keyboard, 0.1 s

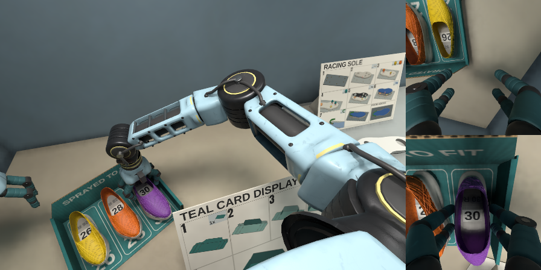R -195 585 309, 0 100 0, 75 0 67, 53, tips 19 -36 131, 19 33 131, -19 39 131, -19 -42 131. L -458 471 190, 0 100 0, -82 0 -57, 68, tips 19 42 130, 19 -42 131, -19 -42 131, -19 42 131. Base. Head -33 48. Camera 651, 0 74 67, 100 0 0

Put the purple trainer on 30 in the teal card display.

R> r15 z21 thumb 0 -4 0 index 0 6 0 middle 0 3 0 ring 0 -3 0 L> x1
